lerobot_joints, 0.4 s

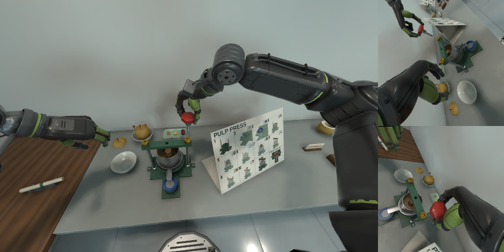R joints 102 36 -80 110 83 -71 38, 461 -38 339, 1 2 -100, 77 64 2, 45, tips 15 16 124, 24 75 125, 7 76 125, -10 43 56, -22 42 51. L joints 102 86 -87 123 108 -62 -45, 399 282 292, 33 9 -94, -25 97 1, 42, tips 16 -18 124, 24 -75 125, 7 -75 125, -10 -40 66, -22 -39 60. Torso joints 449. Base. Camera 106 -11 624, 73 -6 -68, -8 -100 0
{"right_j1.pos": 102.2, "right_j2.pos": 36.0, "right_j3.pos": -80.3, "right_j4.pos": 110.2, "right_j5.pos": 82.8, "right_j6.pos": -71.3, "right_j7.pos": 38.4, "right_grip.pos": 47, "right_thumb_x.pos": 15.0, "right_thumb_y.pos": 15.7, "right_thumb_z.pos": 124.3, "right_index_x.pos": 23.8, "right_index_y.pos": 75.2, "right_index_z.pos": 125.4, "right_middle_x.pos": 7.0, "right_middle_y.pos": 75.6, "right_middle_z.pos": 125.2, "right_ring_x.pos": -10.0, "right_ring_y.pos": 43.0, "right_ring_z.pos": 55.9, "right_little_x.pos": -22.0, "right_little_y.pos": 41.5, "right_little_z.pos": 50.7, "left_j1.pos": 101.5, "left_j2.pos": 85.6, "left_j3.pos": -86.6, "left_j4.pos": 122.9, "left_j5.pos": 108.2, "left_j6.pos": -61.8, "left_j7.pos": -45.1, "left_grip.pos": 44, "left_thumb_x.pos": 15.6, "left_thumb_y.pos": -18.0, "left_thumb_z.pos": 124.1, "left_index_x.pos": 23.9, "left_index_y.pos": -74.9, "left_index_z.pos": 125.3, "left_middle_x.pos": 6.6, "left_middle_y.pos": -75.4, "left_middle_z.pos": 125.3, "left_ring_x.pos": -9.8, "left_ring_y.pos": -40.1, "left_ring_z.pos": 66.0, "left_little_x.pos": -21.6, "left_little_y.pos": -39.3, "left_little_z.pos": 59.6, "t1.pos": 449.2, "forward.pos": 0.0, "left.pos": 0.0, "turn_left.pos": 0.0}

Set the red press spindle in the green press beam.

{"right_j1.pos": 101.9, "right_j2.pos": 37.3, "right_j3.pos": -80.1, "right_j4.pos": 110.7, "right_j5.pos": 83.2, "right_j6.pos": -71.0, "right_j7.pos": 37.5, "right_grip.pos": 31, "right_thumb_x.pos": 16.6, "right_thumb_y.pos": 33.7, "right_thumb_z.pos": 121.3, "right_index_x.pos": 21.9, "right_index_y.pos": 66.1, "right_index_z.pos": 123.3, "right_middle_x.pos": 6.8, "right_middle_y.pos": 67.4, "right_middle_z.pos": 123.1, "right_ring_x.pos": -10.3, "right_ring_y.pos": 42.4, "right_ring_z.pos": 56.1, "right_little_x.pos": -21.7, "right_little_y.pos": 41.5, "right_little_z.pos": 50.6, "left_j1.pos": 101.8, "left_j2.pos": 84.5, "left_j3.pos": -86.5, "left_j4.pos": 123.5, "left_j5.pos": 107.4, "left_j6.pos": -61.9, "left_j7.pos": -43.2, "left_grip.pos": 44, "left_thumb_x.pos": 16.3, "left_thumb_y.pos": -17.3, "left_thumb_z.pos": 124.1, "left_index_x.pos": 23.9, "left_index_y.pos": -75.0, "left_index_z.pos": 125.3, "left_middle_x.pos": 6.0, "left_middle_y.pos": -75.9, "left_middle_z.pos": 125.3, "left_ring_x.pos": -10.0, "left_ring_y.pos": -40.0, "left_ring_z.pos": 65.4, "left_little_x.pos": -21.4, "left_little_y.pos": -39.4, "left_little_z.pos": 59.6, "t1.pos": 449.2, "forward.pos": -4.4, "left.pos": 75.1, "turn_left.pos": 0.3}
